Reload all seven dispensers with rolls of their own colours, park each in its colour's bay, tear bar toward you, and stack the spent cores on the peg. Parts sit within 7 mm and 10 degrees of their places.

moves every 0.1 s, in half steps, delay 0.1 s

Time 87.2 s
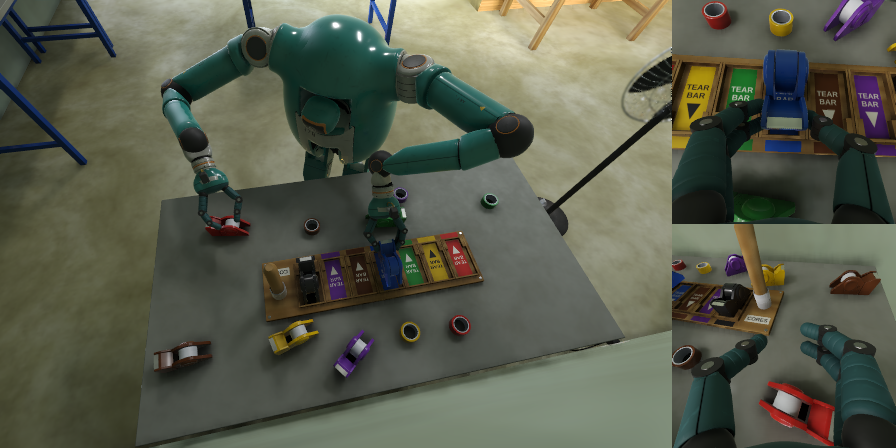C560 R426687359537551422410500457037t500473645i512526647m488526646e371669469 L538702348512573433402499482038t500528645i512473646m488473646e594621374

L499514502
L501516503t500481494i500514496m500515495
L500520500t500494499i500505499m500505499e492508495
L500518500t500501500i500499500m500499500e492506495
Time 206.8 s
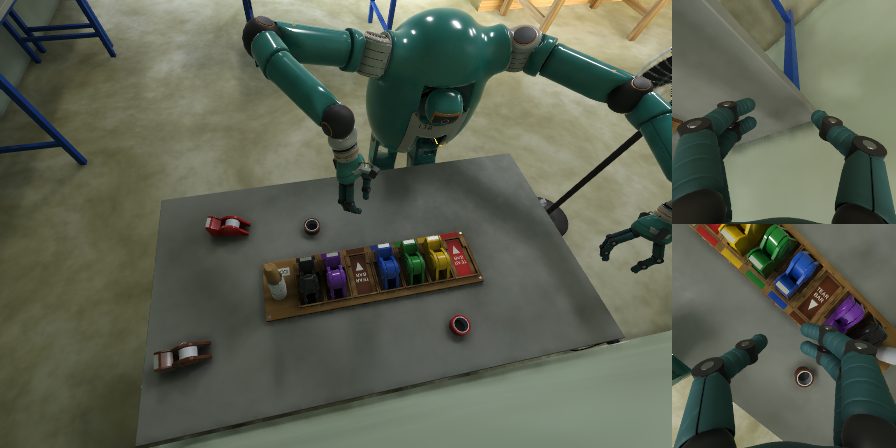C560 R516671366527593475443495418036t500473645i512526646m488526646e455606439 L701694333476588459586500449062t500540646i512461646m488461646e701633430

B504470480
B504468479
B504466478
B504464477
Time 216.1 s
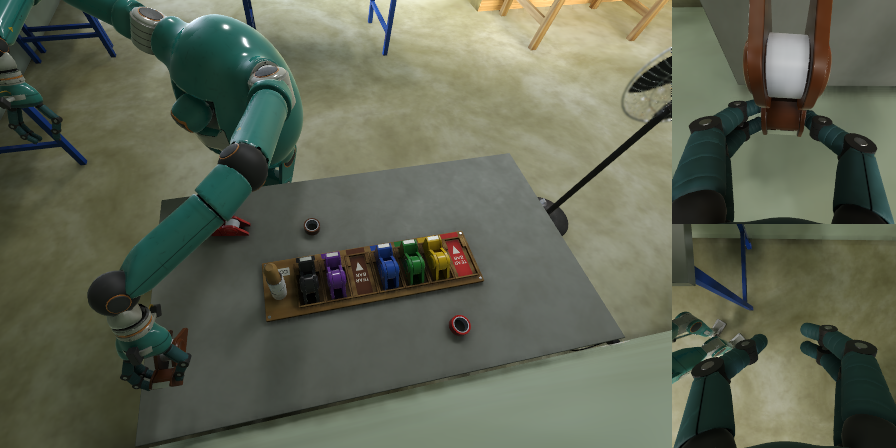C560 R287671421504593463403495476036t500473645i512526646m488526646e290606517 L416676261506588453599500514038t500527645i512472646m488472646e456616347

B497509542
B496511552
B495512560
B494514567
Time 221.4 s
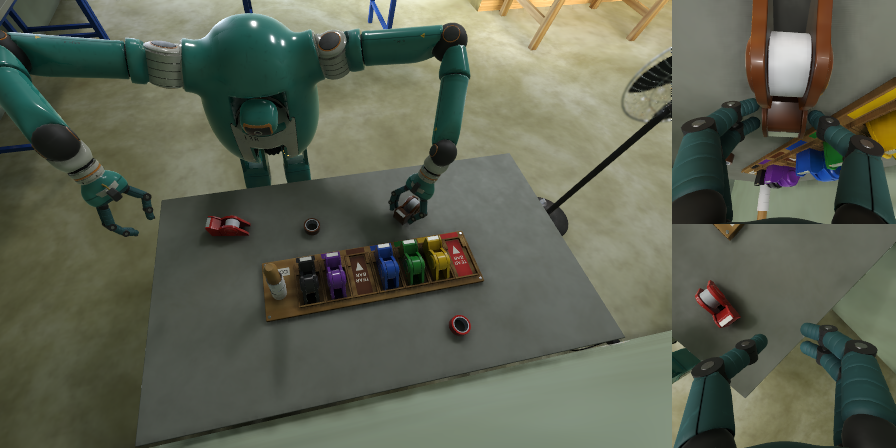C560 R378671348528593476446495416036t500473645i512526646m488526646e314606419 L557709382475595479565500424053t500536646i512465646m488465646e578617457

L493498493545500446500
L494498491546500444500
L494500491548500445500
L493502493548500445500e425508370
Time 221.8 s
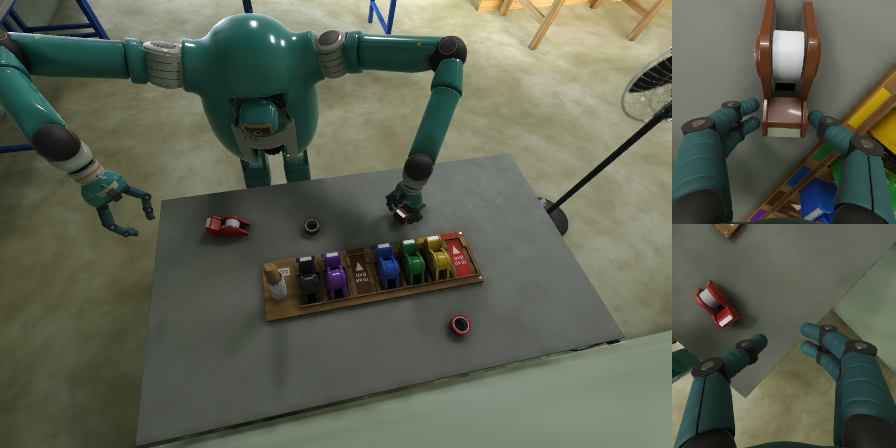C560 R378671348528593476446495416036t500473645i512526646m488526646e314606419 L557709382514598512565500424053t500536646i512465646m488465646e569617433

L492502495545500446500
L492500495538500453500
L495504497529500466500
L497502498519500479500t500493500i500506500m500506500
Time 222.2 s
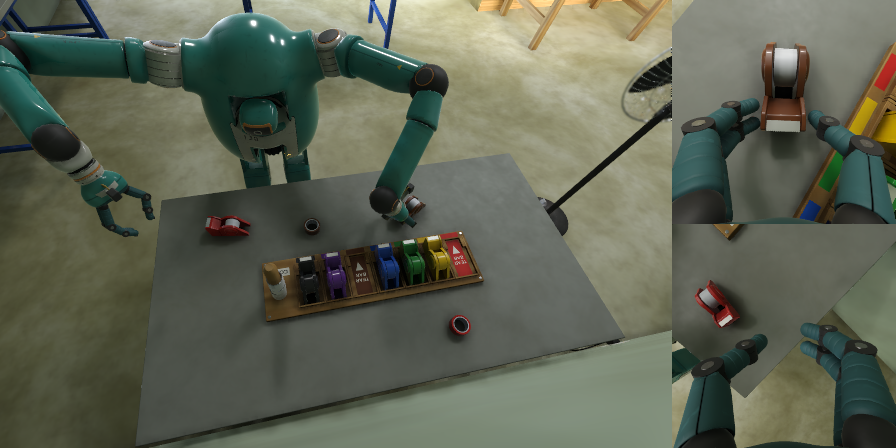C560 R378672348528593477446495416036t500473645i512526646m488526646e314606419 L556709381547579540565500424053t500536646i512465646m488465646e553622412

Lt500488500i500512500m500511500
Lt500495500i500504500m500504500
L502500501500500500500t500492498i500506499m500506499
Lt500484494i500512497m500511497
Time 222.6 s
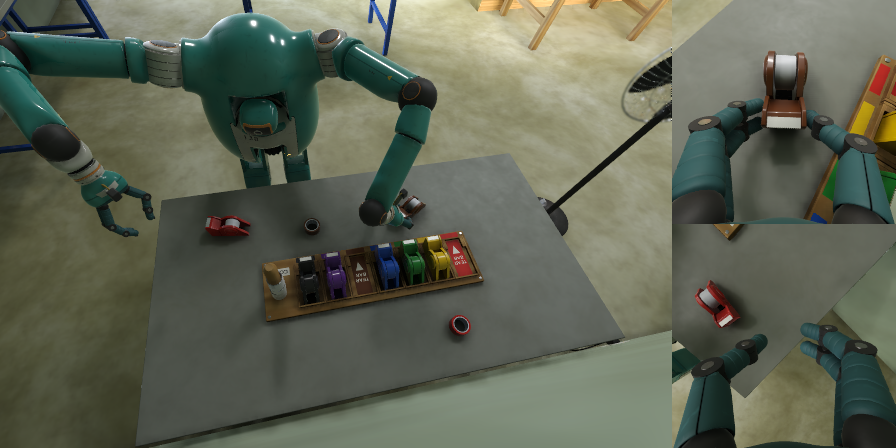C560 R378671348528593476446495416036t500473645i512526646m488526646e314606419 L556709381552573544565500424042t500530646i512471647m488471646e551623410

Lt500475491i500519495m500518495
Lt500477492m500518495
Lt500477492i500520495m500520495
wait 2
L497480501i500520494
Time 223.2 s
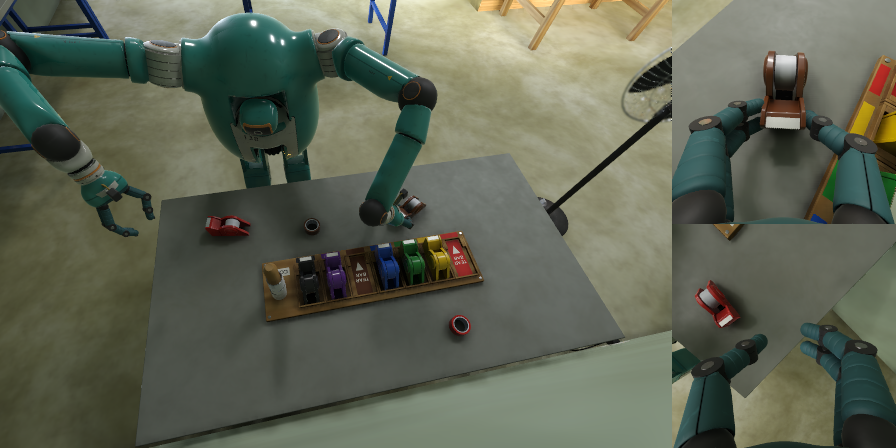C560 R378671348528593476446495416036t500473645i512526646m488526646e314606419 L556709381552573544565500424038t500527645i512472646m488472646e551623410

L490460501501504503500
L465448503503514514500
L435446508503526525500
L410444511503538533500
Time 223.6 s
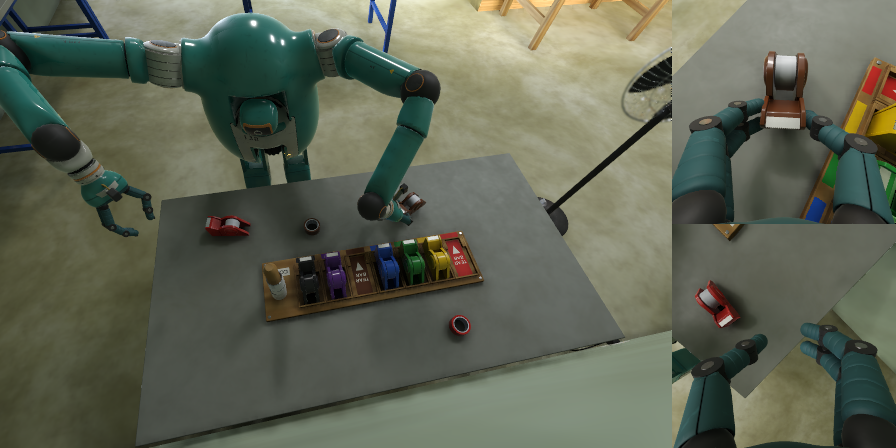C560 R378671348528593476446495416036t500473645i512526646m488526646e314606419 L550701381550576541559505419038t500527645i512472646m488472646e553615413

L396448513503544535500
L391452513502548537500e497460512
L390452512500550536500
L388452511500552533500
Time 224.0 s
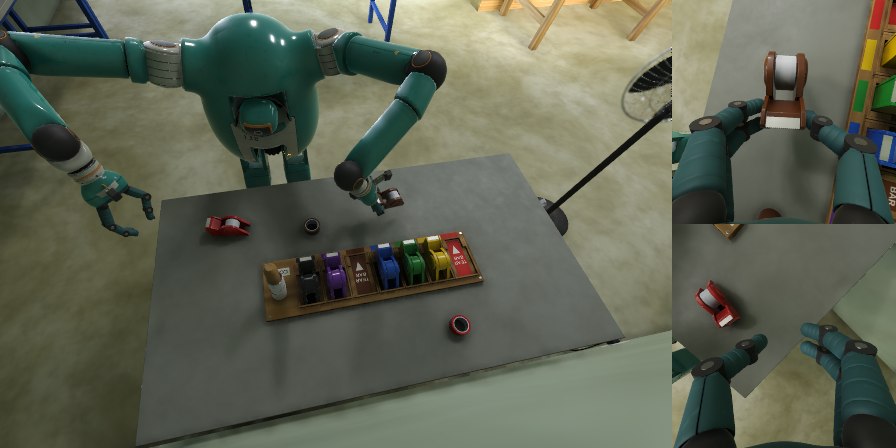C560 R378671348528593477446495416036t500473645i512526646m488526646e314606419 L528690384540588526524517405038t500527645i512472646m488472646e553607416

L388454511498554532500
L386460507495556530500
L386466500493560526500e474480485
L384474491489562524500e465484477
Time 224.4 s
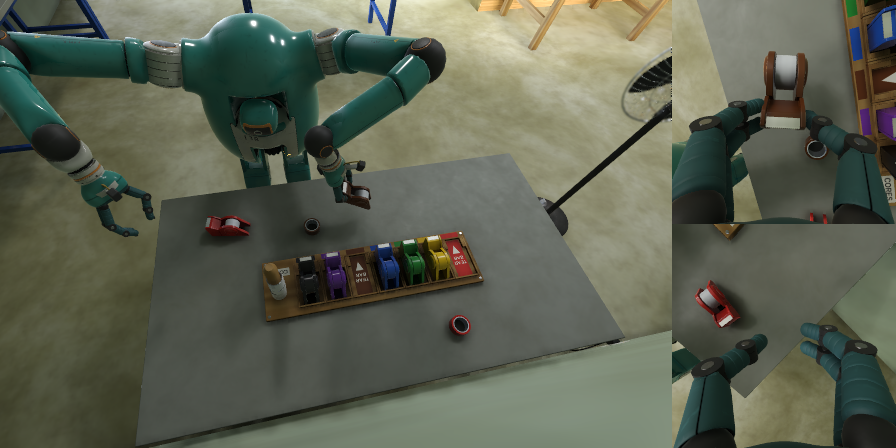C560 R378671348528593476446495416036t500473645i512526646m488526646e314606419 L503680385526596509479515403038t500527645i512472646m488472646e548602415

L383482486488564523500e461492472
L385494478484564521500e456502469
L386502469482566517500e452508464
L389514461478566512500e447516461
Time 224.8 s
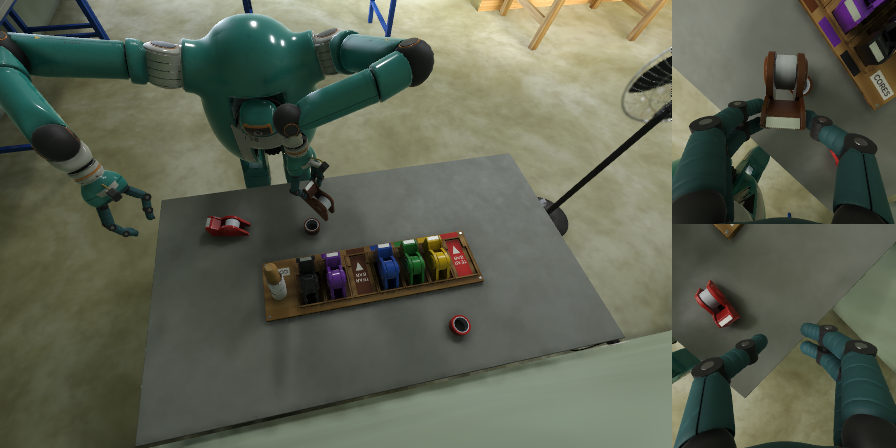C560 R378671348528593476446495416036t500473645i512526646m488526646e314606419 L477677381510599489434499425038t500527645i512472646m488472646e538601408

L393526455476564511500e445526460
L398530448474560507500
R503502499t500495500i500505500m500505500 L404538445472558503500
R513510492502496504500t500491500i500509500m500509500 L408544440470556502500
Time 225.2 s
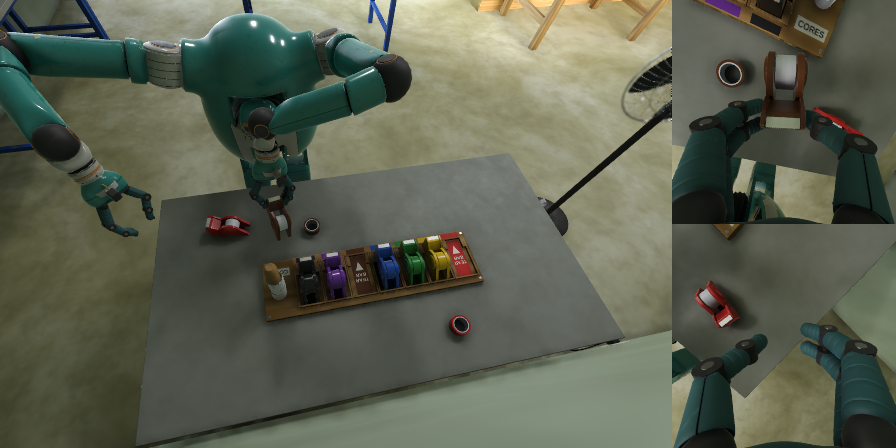C560 R378671348528593476446495416037t500473645i512526646m488526646e314606419 L453683370495595470407484465038t500527645i512472646m488472646e525608399

R526522481505492510500 L412548438469554499500
R544540464510488521500 L413550436467552495500e435540475
R562554452514484526500 L413550436464552493500e430538479
R572562444518482528500 L413550436462550492500e430544483
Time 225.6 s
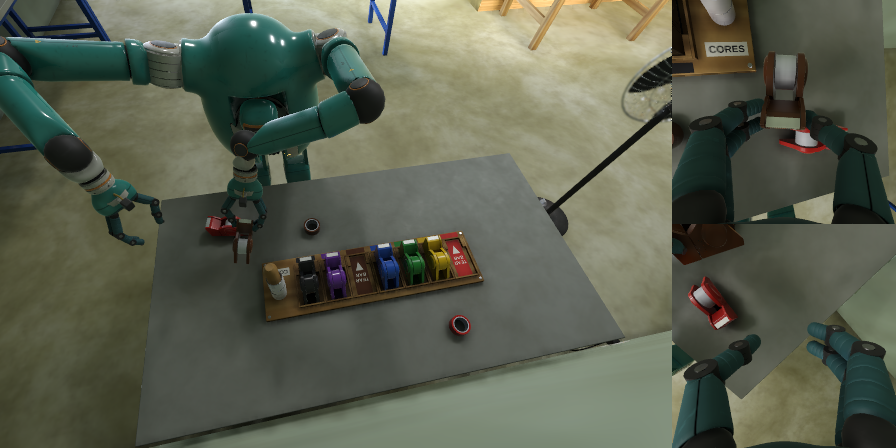C560 R383676344521596482451494413053t500465645i512534646m488534646e321604408 L435691358483588456402483504038t500527645i512472646m488472646e514615394

R574564445518480531500 L416550438463546490500e430550486
R573562447518480528500 L431546448468536491500e441546492
R568560451517482525500 L453548462476526494500e456546495
R556546462514486519500 L476544478485514497500
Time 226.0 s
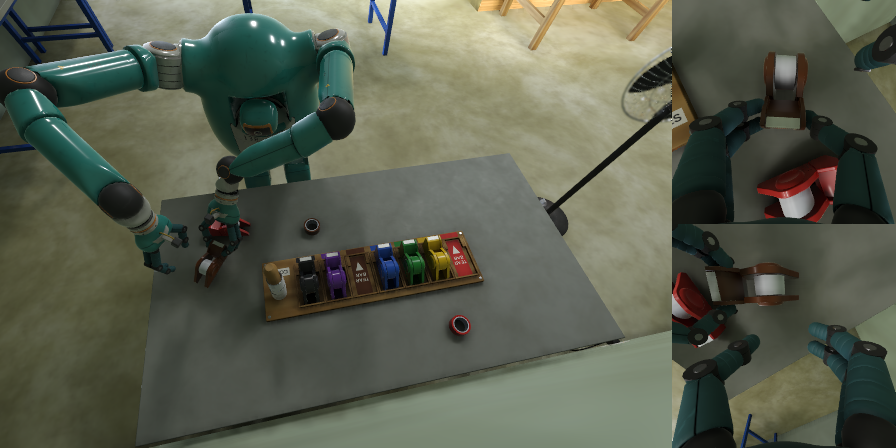C560 R398690332501600498465498406054t500464645i512535646m488535646e347607384 L416702345471577443408495540038t500527645i512472646m488472646e499625391

R537532476508490513500 L494540491494504498500
R518512488 L499522497
hold
R498500499500500500500
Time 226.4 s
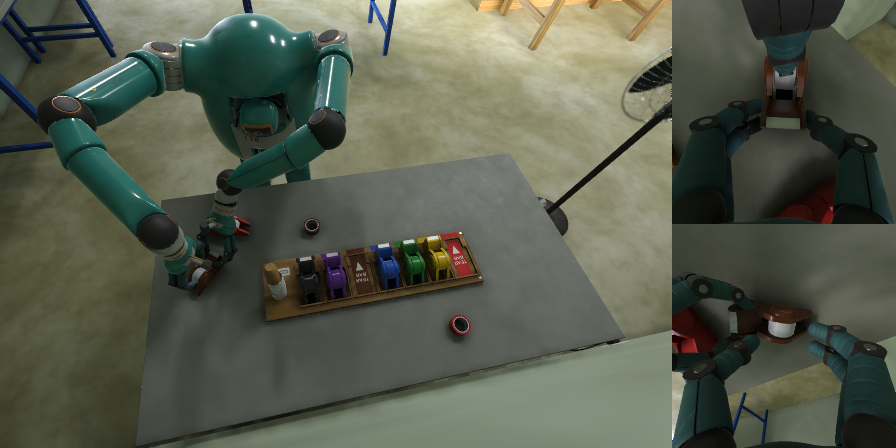C560 R406697327491599505473502404054t500464645i512535646m488535646e364613375 L413709342469573440411500546038t500527645i512472646m488472646e495631391

hold
hold
R497524501
R496546500499500502500
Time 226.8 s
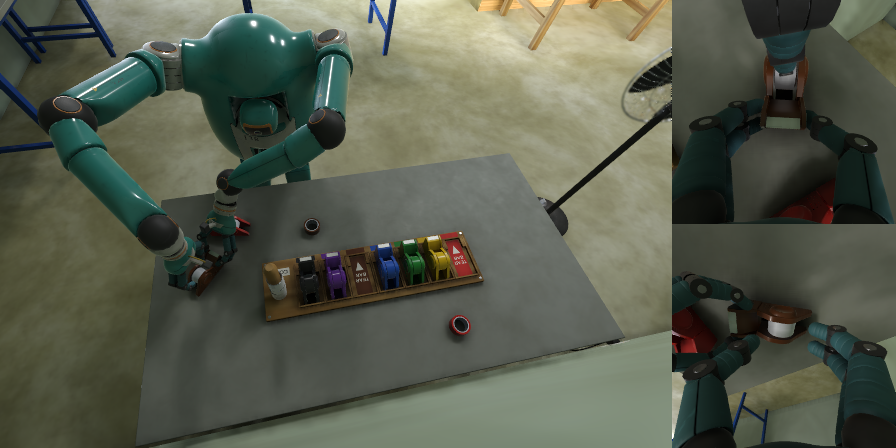C560 R406698326491599505473502404054t500464645i512535646m488535646e364615375 L413709342469573439411500546038t500527645i512472646m488472646e495631391

R496556500
R497548498
R494532491
R490516482t500504500i500496500m500496500
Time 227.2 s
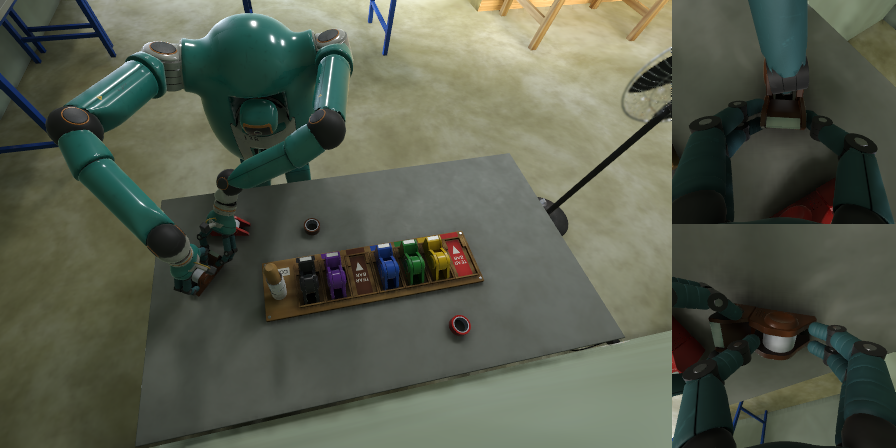C560 R405709326490599505473502404054t500464645i512535646m488535646e365620373 L413709342469573439411500546038t500527645i512472646m488472646e495631391

R488512478t500501500m500495500
R486514477t500501500i500496500
R485518476t500501500i500496500m500495500
R486518477500500500500t500499500i500496500m500495500
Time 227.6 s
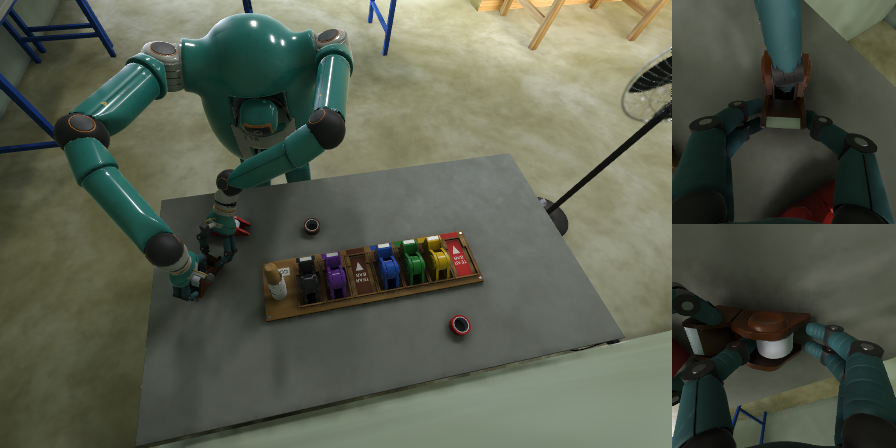C560 R403711323490599505473502404052t500462645i512531646m488531646e366623373 L413709342469573439411500546038t500527645i512472646m488472646e495631391

R489514481t500499500i500496500
R492508483t500504500i500499500m500499500
R495504490t500513498i500494499m500494498
R498500496t500522495i500487497m500487496
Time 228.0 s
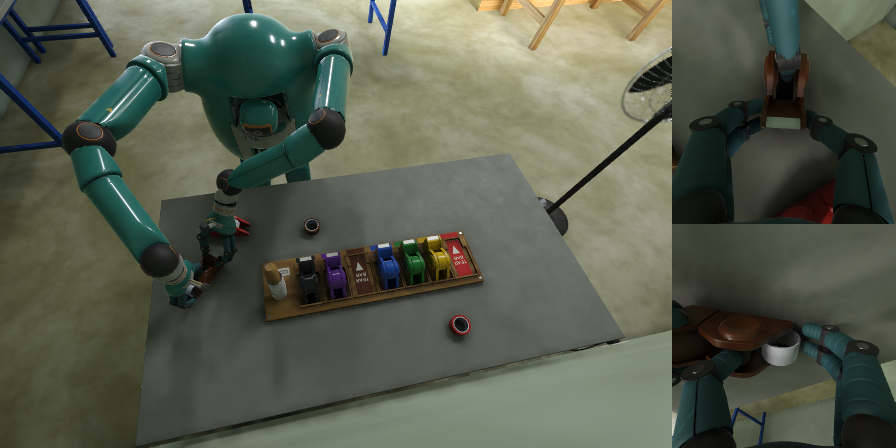C560 R401714318490599505473502404049t500462645i512528646m488527646e368627372 L413709342469573439411500546038t500527645i512472646m488472646e495631391

R497486493t500526492i500481494m500481494
R494470487t500518495i500487497m500484496
R493448486t500510498i500496500m500486497
R493436488t500504500i500504503m500487498e502464504
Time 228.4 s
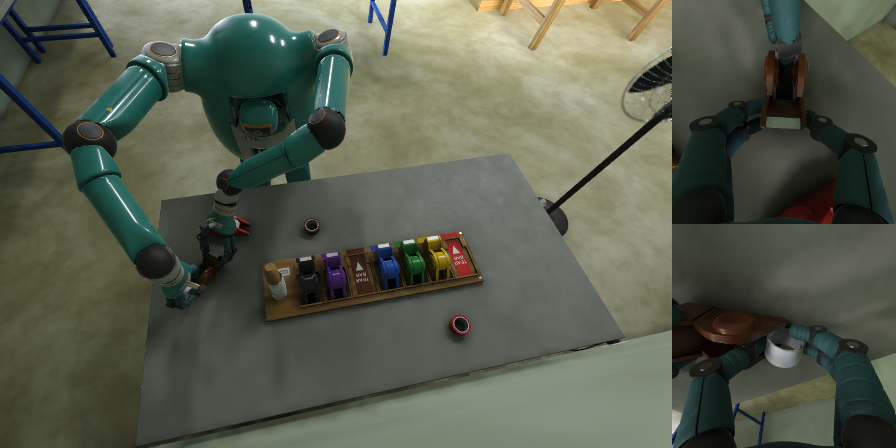C560 R400711316490599505473502404028t500475643i512512642m488527646e368626372 L413709342469573439411500546038t500527645i512472646m488472646e495631391

R495438490t500501501i500507503m500489498
R497452491t500500501i500507502m500491498
R498476496t500500501i500506501m500494498
Rt500500499i500505501m500495499 L500502500500500500500
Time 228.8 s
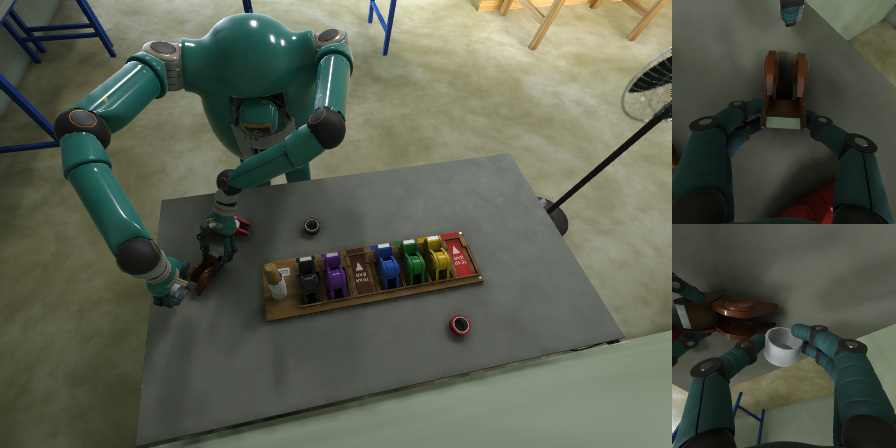C560 R398698314490599505473502404034t500471646i512518645m488525647e368619373 L413709342469573439411500546038t500527645i512472646m488472646e495631391

R500500500t500500499i500504501m500496499
Ri500503501m500497500
R503496499499500497500t500503499i500501500m500496499
R514484500494502487500t500506499i500498500m500494499
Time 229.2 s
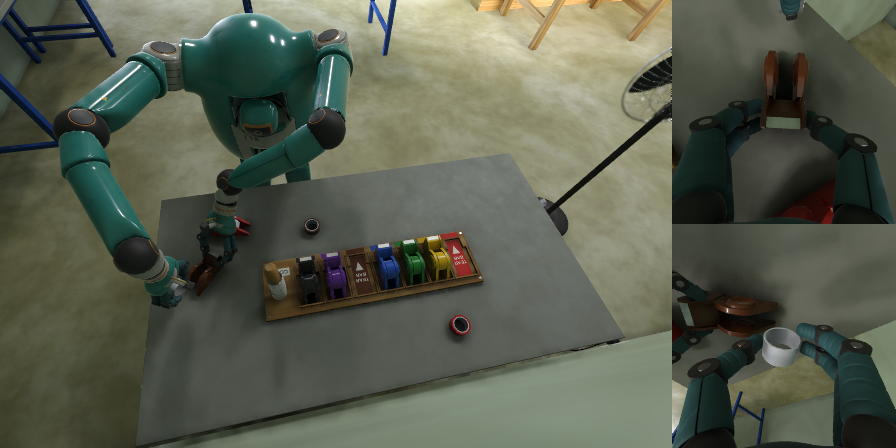C560 R398698314490599505473502404037t500469645i512522646m488524646e368619373 L413709342469573439411500546038t500527645i512472646m488472646e495631391

R531466501489504474500t500507499i500497499
R551440502483506453500m500493498
R569422504478508435500
R577412502475510424500t500504499m500493498
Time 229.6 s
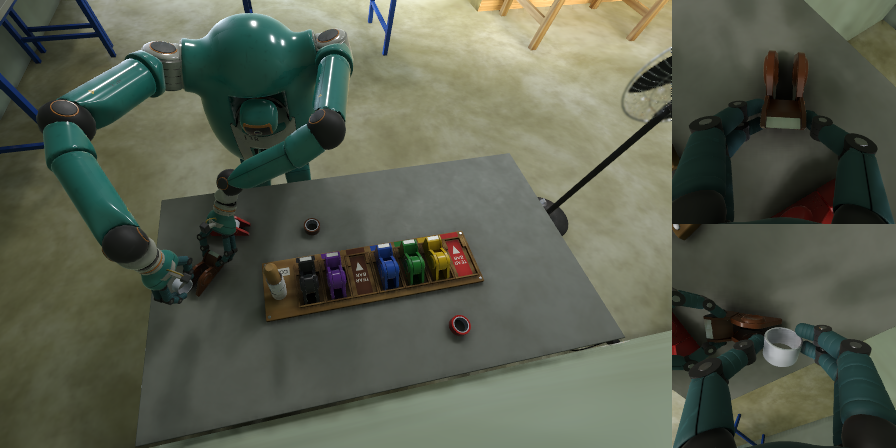C560 R406691314510599497470500404035t500471645i512520645m488525647e359615376 L413709342469573439411500546038t500527645i512472646m488472646e495631391

R582412503475508424500t500503500i500501501m500494499
R588414504470502425500t500502500m500495499e433516533
R594422506459496431500t500502500i500502501
R599436509443488444500t500502500
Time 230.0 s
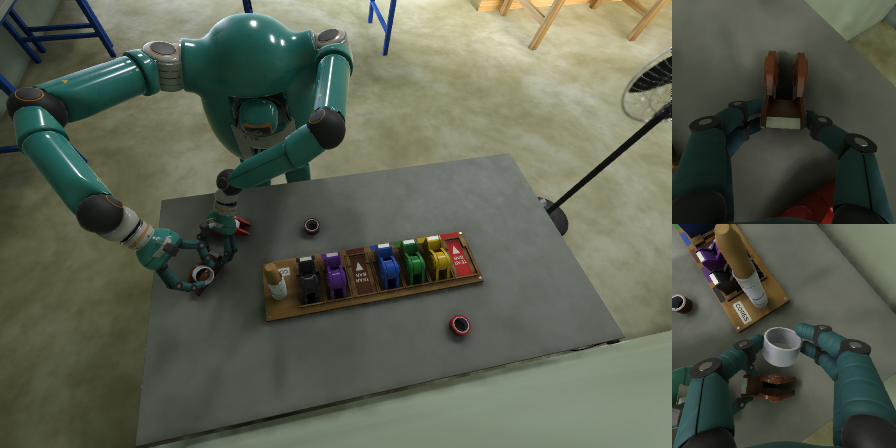C560 R428669314565572474466497406036t500470645i512521646m488524647e340617385 L413709342469573439411500546038t500527645i512472646m488472646e495631391

R606448514436482456500t500501500m500496499 Lt500478493m500520494
R607462512454474461500i500501500m500497499e520582477
R602474509478470464500i500502500e541616467
R577486502495472471500e549614472
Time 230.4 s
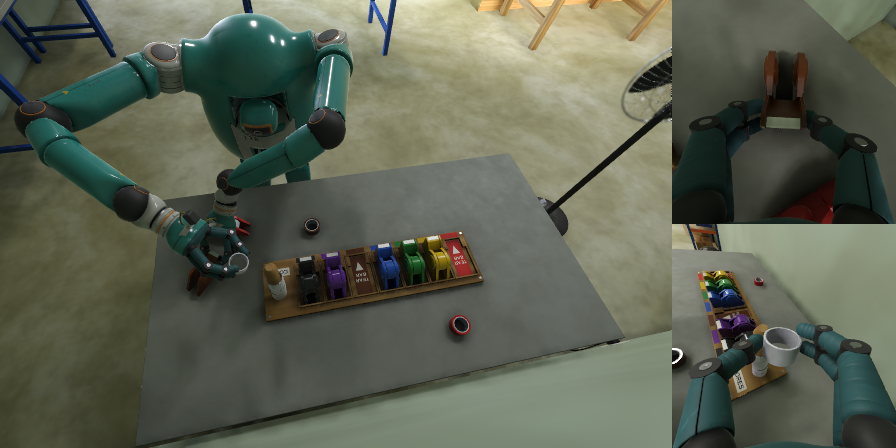C560 R449658317586538465474473407037t500469646i512521646m488524647e341627383 L413709342469573439411500546038t500528645i512472646m488472646e495631391

R551496502505478477500i500501500e548592481
R526494500507486485500t500503499i500499500m500496499e530554491
R509502501t500504499m500495499
Ri500498500
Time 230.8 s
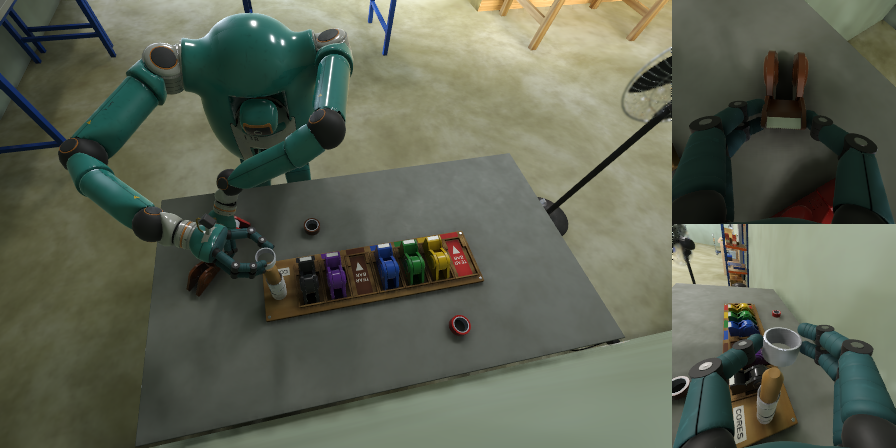C560 R462656318595523480486477404037t500469646i512523646m488524646e350646378 L413709342469573439411500546038t500528645i512472646m488472646e496631391

hold
R500502500m500496499
R500518500t500503500
R497540501t500502500i500501500e503542507
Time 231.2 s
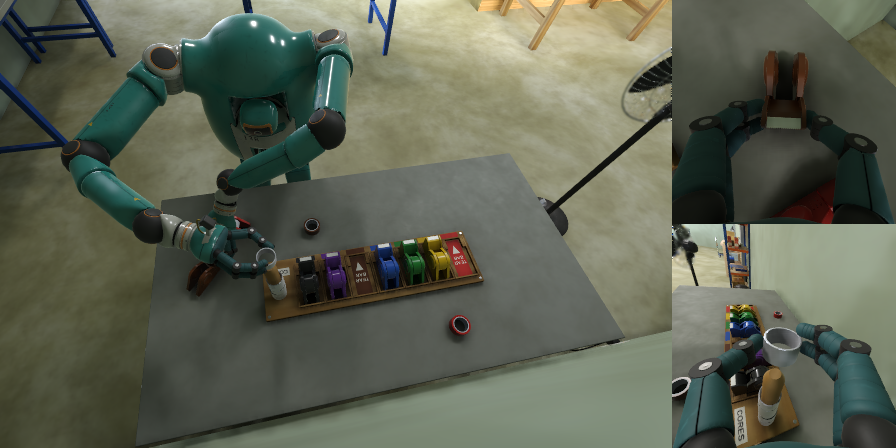C560 R462656318595522480486477404036t500469645i512521646m488524646e350646378 L413709342469573439411500546038t500528645i512472646m488472646e496631391

R496554500e505558510
R496556500m500497499e507556512
R498552499t500502500i500501500m500497500e508546510
R500550500e510544511
